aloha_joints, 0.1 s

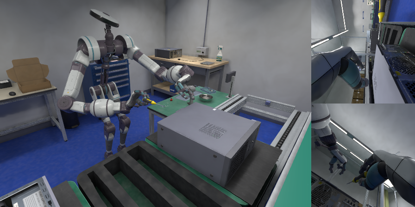R joints 41 39 -46 106 82 55 -64, 758 -171 1043, 100 -4 2, -2 8 100, 14, tips 22 40 153, 34 73 154, 8 76 154. L joints 79 13 -37 64 -96 40 81, 1013 -58 1109, 83 -30 -48, 15 93 -32, 24, tips 21 -27 153, 22 -89 155, 9 -54 93. Torso joints 495. Base. Camera 1546 -870 1496, -64 64 -41, 71 71 -1
[1.380, 0.223, -0.648, 1.123, -1.670, 0.696, 1.418, 0.20, 0.021, -0.027, 0.153, 0.022, -0.089, 0.155, 0.009, -0.054, 0.093, 0.711, 0.673, -0.800, 1.843, 1.438, 0.953, -1.113, 0.12, 0.022, 0.040, 0.153, 0.034, 0.073, 0.154, 0.008, 0.076, 0.154, 0.495, 0.000, 0.000, 0.000]

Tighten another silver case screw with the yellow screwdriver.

[1.382, 0.224, -0.648, 1.125, -1.671, 0.697, 1.420, 0.20, 0.021, -0.028, 0.153, 0.022, -0.089, 0.155, 0.009, -0.054, 0.093, 0.781, 0.794, -0.886, 1.846, 1.287, 0.796, -1.247, 0.00, 0.024, 0.061, 0.146, 0.032, 0.064, 0.150, 0.008, 0.065, 0.149, 0.495, 0.000, 0.000, 0.000]
